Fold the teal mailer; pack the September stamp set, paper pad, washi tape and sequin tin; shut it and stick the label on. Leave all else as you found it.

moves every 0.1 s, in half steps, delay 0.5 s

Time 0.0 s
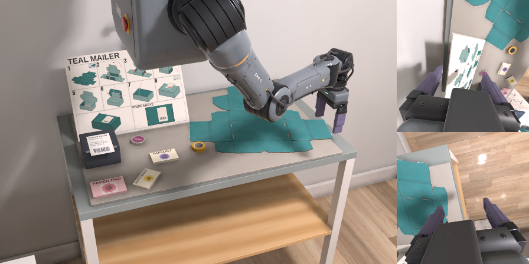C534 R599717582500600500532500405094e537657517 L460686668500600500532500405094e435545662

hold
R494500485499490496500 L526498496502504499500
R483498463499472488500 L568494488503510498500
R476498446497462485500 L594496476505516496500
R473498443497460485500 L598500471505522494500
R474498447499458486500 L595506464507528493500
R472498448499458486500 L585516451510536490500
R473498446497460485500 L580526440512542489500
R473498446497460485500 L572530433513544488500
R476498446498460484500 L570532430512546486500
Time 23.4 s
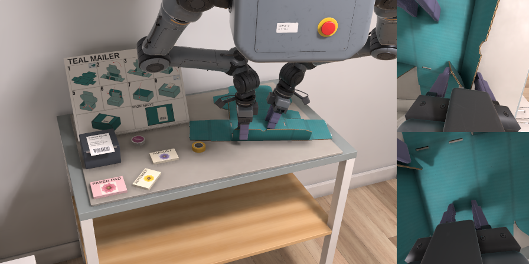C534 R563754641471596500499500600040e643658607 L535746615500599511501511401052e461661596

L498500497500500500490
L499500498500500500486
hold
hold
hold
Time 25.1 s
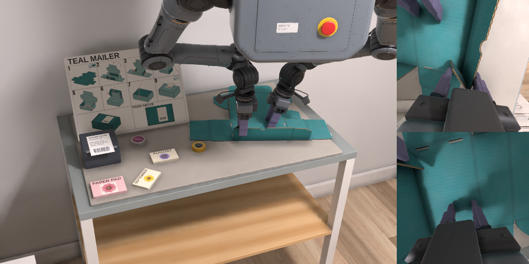C534 R563754641471596500499500600040e643658607 L535742616500600507500507400054e462660599

L485500523516432478500
L485498523516434478500
L485498521516434478500
L484500522518434480500e474492482
L484504522518434480500e484486502
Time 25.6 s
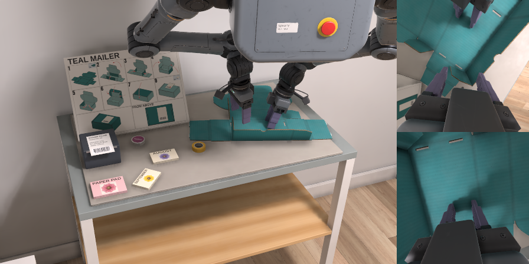C534 R563754641471596500499500600040e643658607 L533732621508597521547515413070e452653600

L485516521518436480500e498484521
L485534516514446482500e512488533
Re497500502 L490564510509468489500e529498536
L495586504e537510527
L500578500e535516517
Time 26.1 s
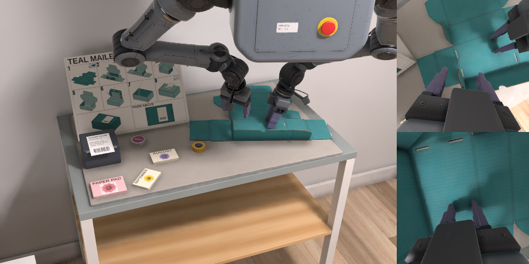C534 R563754641471596500499500600040e643658607 L529732627507591541592510461070e443654589

L498556501e526516508
L498530514
L497510527
L497510534
L496512532
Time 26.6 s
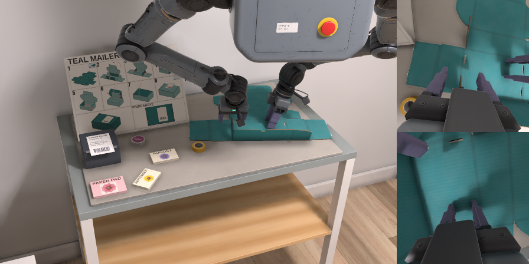C534 R563754641471596500499500600040e643657608 L526745631500586551600500500070e448653596

L498516518
R502512496 L498520504501500502500
R502478496500500500500
R505438496500502500500
R523420488500502493500
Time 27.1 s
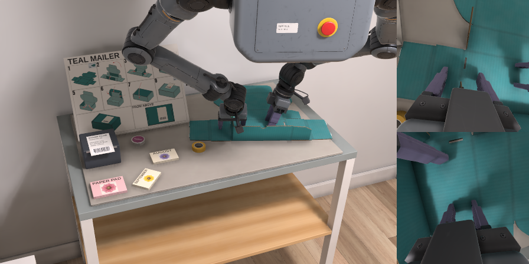C534 R563754641471596500499500600040e643657608 L526752636501586551600499500070e451656596

R545428470500500483509
R559440452501500477500
R567452442500500476500
R568470433500500480500e534472503
R562484425503500483500e538468502
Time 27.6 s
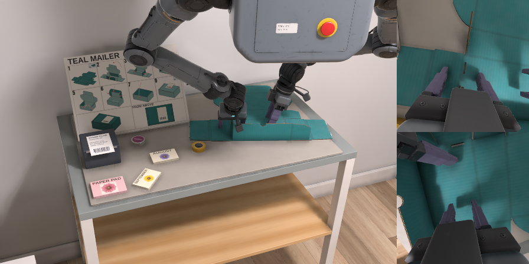C534 R563748640471596500500500600041e646656609 L526754639500586551600500500070e452656596

R560494419502500486500e537470500
R556500417502500489500e535482490
R552512422502500489500e531500475
R546528430501500492500e525510467
R528558457501500494500e515516469
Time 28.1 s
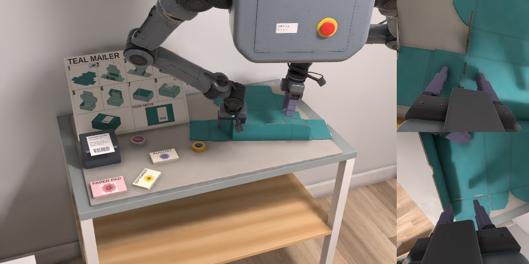C534 R578733627488599500500500600050e656649609 L526754639500586551600500500070e452656596

R512578489
R496552522
R491516546
R482498557
R472498550
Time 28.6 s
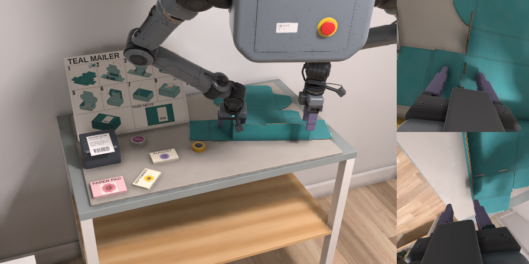C534 R592735606499600503500497600050e665646604 L526754639500586551600500500070e452656596

R459498539
R451498528
R445498515
R444500504
R443500492
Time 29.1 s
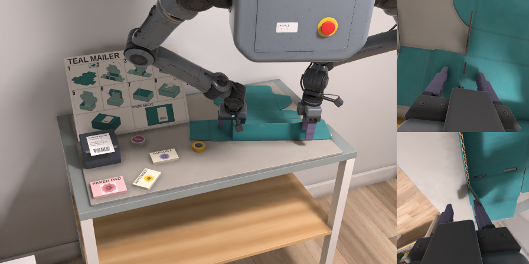C534 R591746612500600503500497600049e661649604 L526754639500586551600500500070e452656596

R448500483500500500463
R468500486
hold
hold
hold
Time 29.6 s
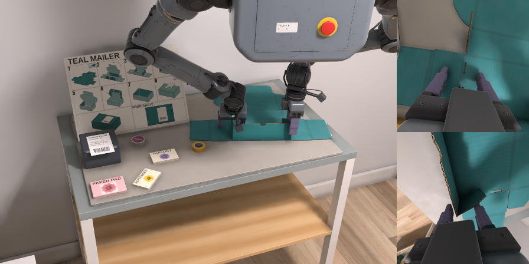C534 R578746619500600503500497600050e648653610 L526754639500586551600500500070e452656596

hold
hold
hold
R504500499500500500497
R504502499500500500509
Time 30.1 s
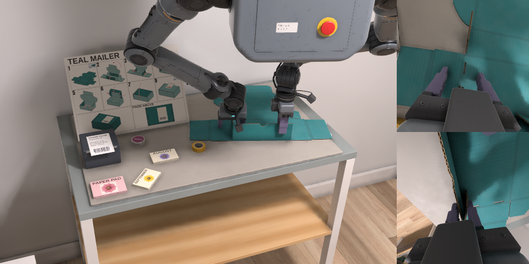C534 R570746617500600503500497600023e641655611 L526754639500586551600500500070e452656596

Re499496506
hold
hold
hold
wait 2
R504502499500500500540
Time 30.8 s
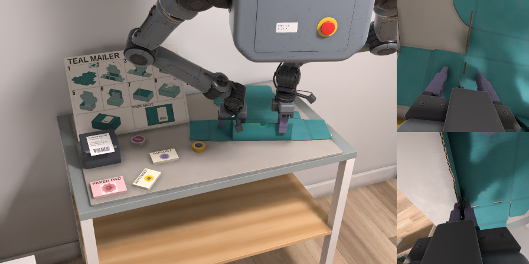C534 R570746617500600503500497600012e642655611 L526754639500586551600500500070e452656596

R504502499500500500540
R502500499500500500534
R502492499
R505456506500498500488e500474524
R510424517499498498465e500442552
R532434544498498494500e504420564
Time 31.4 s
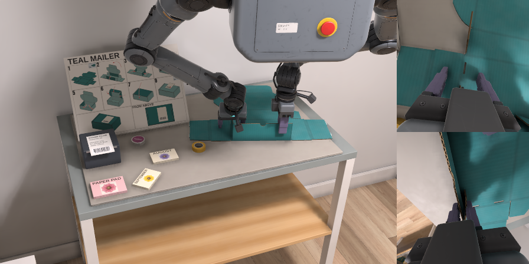C534 R570746617500600503500497600019e642655611 L526754639500586551600500500070e452656596

R556464563497494490461e508412559
R567486575496494488500e508418549
R568498580496494488500e510440530
R566510581497494490500
R561520581499496491500
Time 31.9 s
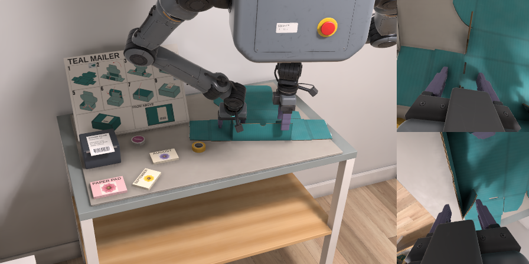C534 R571737619500600503499497600055e643648617 L526754639500586551600500500070e452656596

R553532583
R544540582
R539554571
R532564558
R518562531
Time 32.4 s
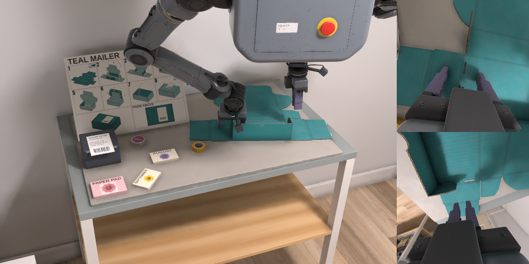C534 R588733639510600501494500600016e645631627 L526754639500586551600500500070e452656596

R507554510
R499540498
R496524498
R494512499
R494506499
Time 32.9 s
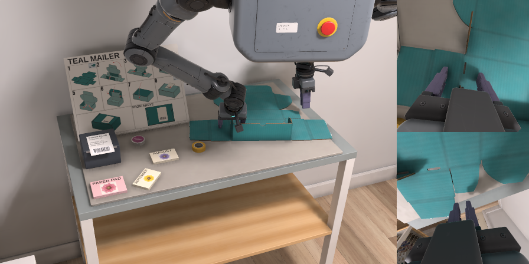C534 R600746659512599500493500600016e642634627 L526754639500586551600500500070e452656596

R490502500
R487502499503500500500
R487498499516498501500
R486492498528500504500
R485486496527510510500
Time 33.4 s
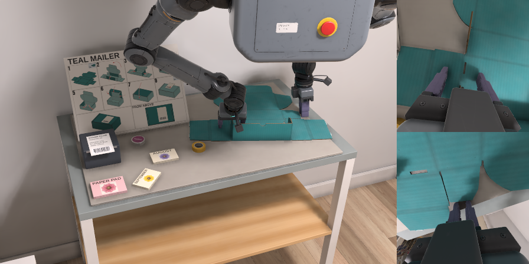C534 R599756660512599501493500600016e637639626 L526754639500586551600500500070e452656596

R484482495521516515500
R484482495512512523500
R482480496503506532500
R478480496500498537500
R475482496501494539500
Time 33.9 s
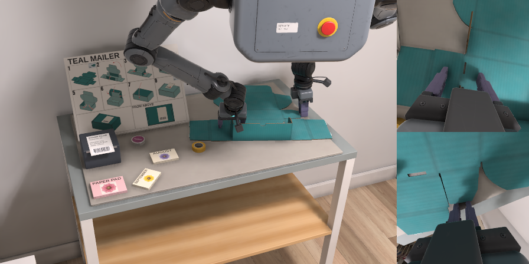C534 R599755660513599512494489599016e641639625 L526754639500586551600500500070e452656596

R473484497501492539500
R469484498501492536500
R466486497501494529500
R470490497500496517500
R466490497496496501500
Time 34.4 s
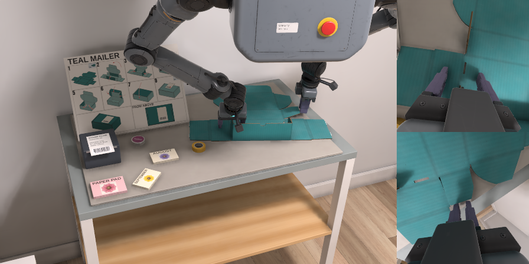C534 R598750660497598521506479598016e656636619 L526754639500586551600500500070e452656596

R457486499489494485500e451492541
R454488501484494477500e426490554
R456496500480496475500e410496553
R459504498478500474500
R464510499480502472500
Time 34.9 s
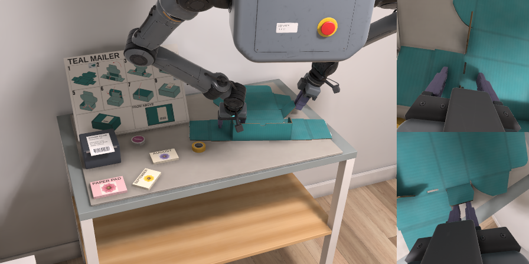C534 R591746660467592521506480598016e664635613 L526754639500586551600500500070e452656596

R464516499487502472500
R464526499494500472500
R469538498499500481500
R477542499
R492528499500500497500
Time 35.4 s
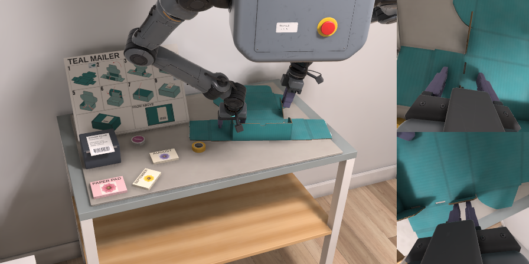C534 R579745660484598506500494600016e645635625 L526754639500586551600500500070e452656596

R499510498502500499540
R510498500500500500540
R520494500500500500540
R526492501501500502540
R526492501500500503540
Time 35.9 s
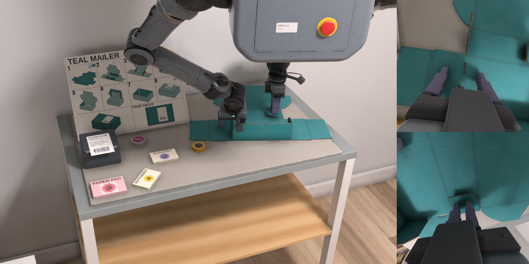C534 R570753660501600500500500600016e620640628 L526754639500586551600500500070e452656596

R526492501498500501540
R523492501500500500534
R523492501
R523492501
hold
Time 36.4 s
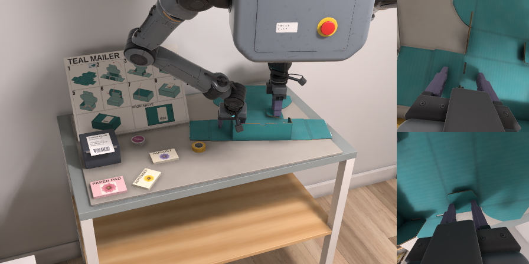C534 R572753660502600500500500600038e623639628 L526754639500586551600500500070e452656596

hold
R502500499
hold
hold
hold
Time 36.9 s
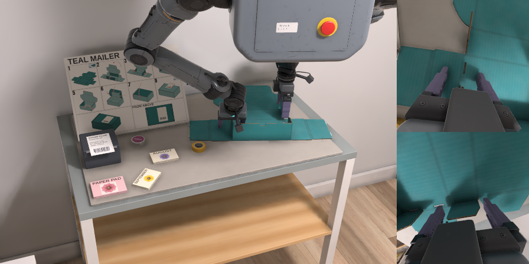C534 R579750660501600500500500600094e629638628 L526754639500586551600500500070e452656596

hold
R504502499
hold
hold
hold
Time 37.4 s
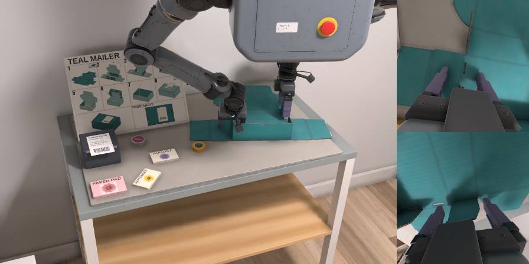C534 R579750660501600500500500600094e630637628 L526754639500586551600500500070e452656596

R500496483 L498522501
R501488467 L498526501
R504478468e528486502
R503472470498498501500
R503472463
R504474458
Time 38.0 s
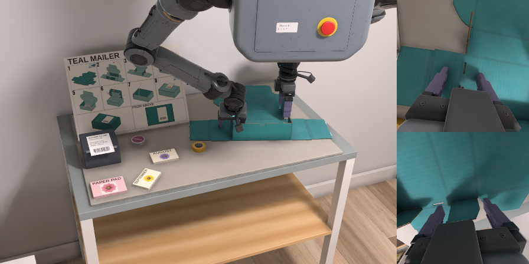C534 R580750660501600500500500600094e630637628 L526754639500586551600500500070e452656596

R505480452497496500500
R507486448494492499500
R512492445494484499500
R513498443494474499500
R516504444493470497500
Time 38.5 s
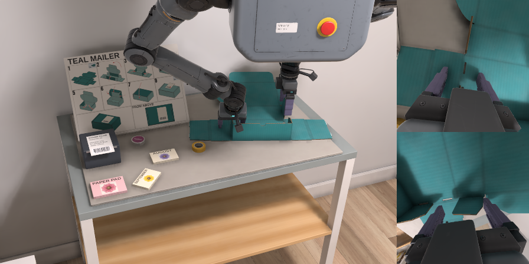C534 R579743654500600502500498600094e637634628 L526754639500586551600500500070e452656596

R516510447492472499500
R512514462492482499500
R508514477
hold
hold
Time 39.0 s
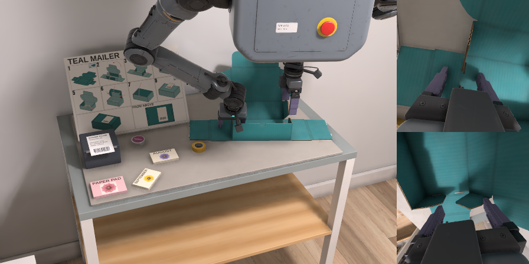C534 R581737644499600503488497599094e644632627 L526754639500586551600500499070e452656596

R505516479
R505518469
R506522464e494508499 L497522500
R505522466 L497520500
R505520479
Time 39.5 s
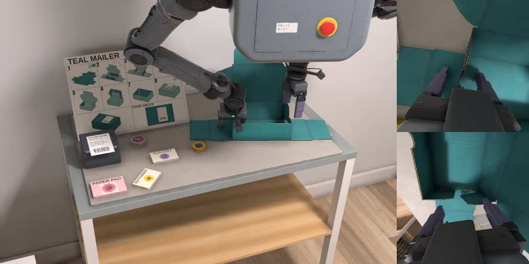C534 R582737638499600503476497597094e647631626 L526754639500586551600500499070e452656596

R505516489
hold
hold
L497520500500498500460
L497520500500498500460
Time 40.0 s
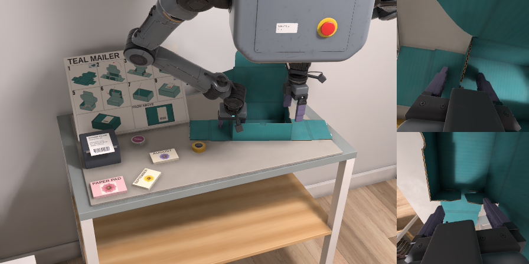C534 R582738633499600503475497597094e647632626 L526754639500586551600500499070e452656596

L497520500503498500460
L497520500
L503520498500500500460
L505520496500500500460
hold
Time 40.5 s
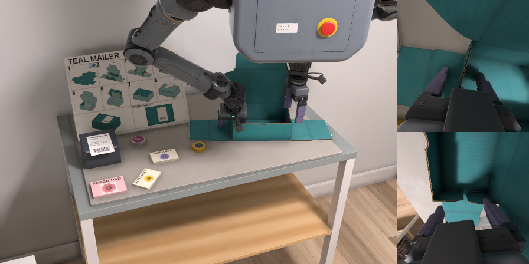C534 R582739632499600502475498597093e647632626 L526754639501586551600500499070e452656596

L505520496
hold
hold
hold
hold
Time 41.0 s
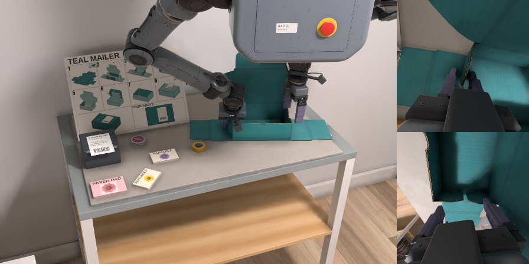C534 R582739632499600502475498597093e647632626 L525754640500586551600500500032e452656596

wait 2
R514502495496512498486
R527482493494532499500
R539472492494552499464
R544480493497564500500
R546494489499568498460
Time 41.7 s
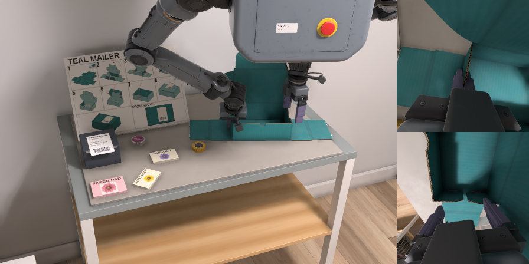C534 R582739632499600502475498597093e647632626 L526753640500586551600500501006e452656596

R546498489499570498460e540500473
R547502490500570500460e540496473
R551504495500570500462
R553512498500570497468
R558520505503568493500
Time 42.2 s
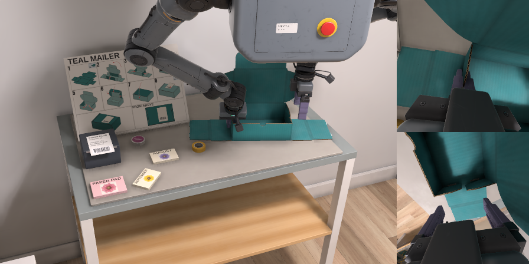C534 R589734631499600500510500599087e655632622 L526753640500586551600500500006e452656596

R561526510503568490493
R562528514505568489500
R561538513506566491493
R557552511504562492500e504516485
R543558508503546493500
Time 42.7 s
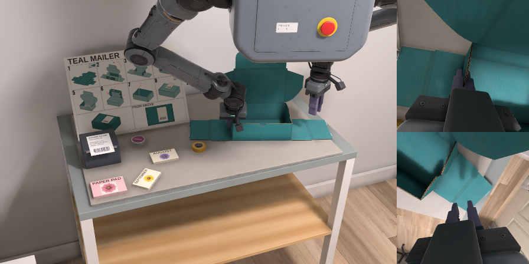C534 R602735630501600501570499571015e666632614 L526753640500586551600500501006e452656596

R520556503502520496500
R505542496502504499500
R500518497
hold
hold
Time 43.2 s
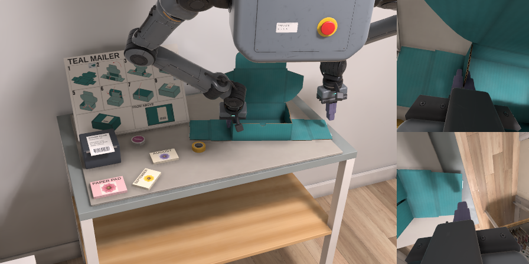C534 R617743633509600501597491521000e670636608 L526753640500586551600500501006e452656596

hold
hold
hold
hold
hold
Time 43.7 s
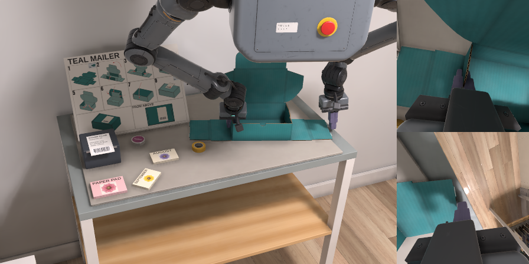C534 R621753634512599501599488506000e667640607 L526753640500586551600500501006e452656596

R500512497
R499520498
R498516497
R496508498
R492504499
R487500499503500500500
R487494499516498501500
R489486498528498504500
R489482495526506508500
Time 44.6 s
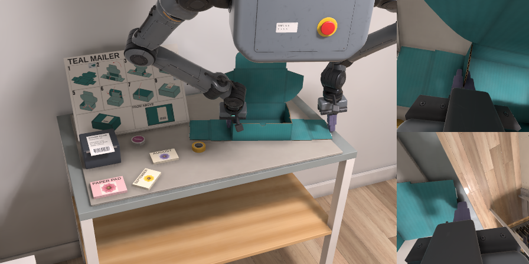C534 R620756634512599501599488506000e666641607 L526754640500586551600500501006e452656596

R485480493519516513500
R485476496512516523500e540476473
R482476496505510534500
R480474497503504538500
R476474498502502540500
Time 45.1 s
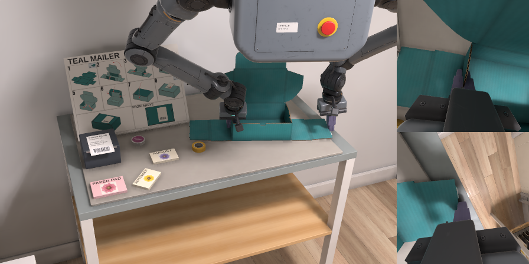C534 R620755634512599512599487505000e669641605 L526753640500586551600500501006e452656596

R476478498501500539500
R476484498501500536500
R480490497500500524500
hold
hold
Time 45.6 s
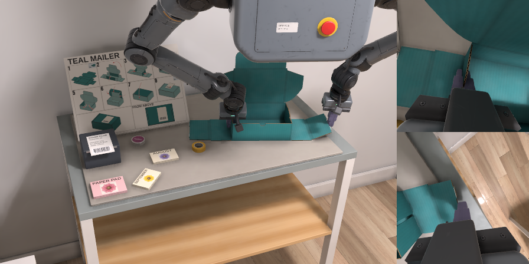C534 R618749634493598521599508494000e680635596 L526753640500586552600500500006e452656596

hold
R484496502501492504500
R472490506500486507500
R462488505
R458490501
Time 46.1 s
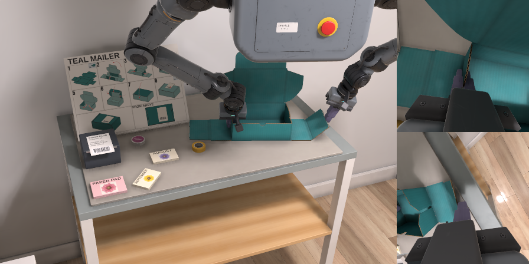C534 R614745634471593522595531493000e685631590 L526753640500586552600499500007e452656597

R456496497e484510522
R460504497
R479522498
R495540496
R502546496499500498500
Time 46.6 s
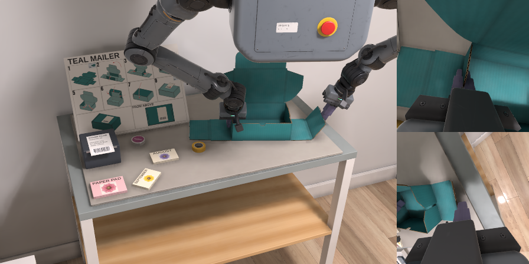C534 R609743635467592520594534499000e684631592 L526753640500586552600499500006e452656596

R502540496500500497500
R495510496507502493500
R488478494512504489500
R485462496516504488500
R480460497516504488519
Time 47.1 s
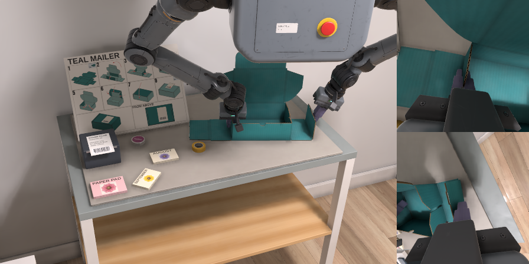C534 R602747635467592520594534499000e680636595 L526753640500586552600499501006e452656596

R473462497517504485500e493500510
R469464498517504485536
R468466496518502484500
R468468496521502482500
R465474496522502479500
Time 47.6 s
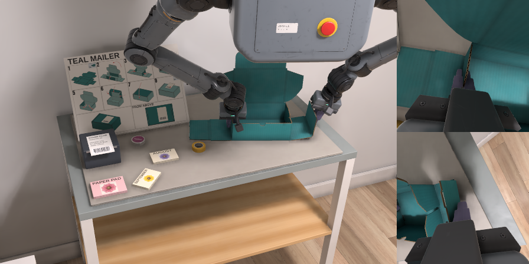C534 R601747635475593528596526500000e679638595 L526753640500586552600499501006e452656597

R464480494521502478504
R466490495512500486500
R466500495
R468506496
R466508497
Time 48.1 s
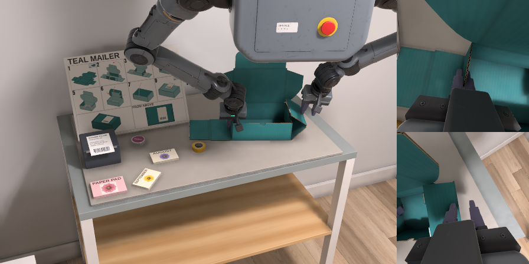C534 R595737635490589545599511500036e675640598 L526753641500585552600500501007e452656597

R470516500
R473524500
R472530503
R482534503500500497497
R488534504e471510514
